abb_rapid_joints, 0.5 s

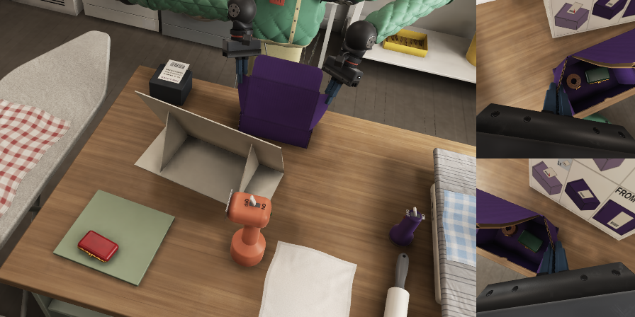R joints 101 41 -81 103 -97 85 34, 835 -120 178, 42 15 -90, 47 -88 7, 2. L joints 133 37 -126 98 -66 54 7, 866 151 177, 37 -25 -90, -67 -74 -7, 2. Torso joints 506. Base. Camera 1940 -70 1060, -66 -2 -75, -13 99 9
T_ROB_R: MoveAbsJ [101.0,41.1,-80.7,103.2,-96.6,84.6,33.9], vmax, fine, tool0;
T_ROB_R: g_MoveTo 2.1;
T_ROB_L: MoveAbsJ [132.5,36.8,-126.4,97.7,-65.7,53.7,7.3], vmax, fine, tool0;
T_ROB_L: g_MoveTo 2.1;
Set_torso [506.2];
Set_base [0.0,0.0,0.0];

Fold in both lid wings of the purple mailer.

T_ROB_R: MoveAbsJ [102.4,38.1,-82.7,104.8,-102.3,89.3,59.8], vmax, fine, tool0;
T_ROB_R: g_MoveTo 0.2;
T_ROB_L: MoveAbsJ [133.4,35.0,-125.8,101.7,-76.9,55.1,39.5], vmax, fine, tool0;
T_ROB_L: g_MoveTo 0.0;
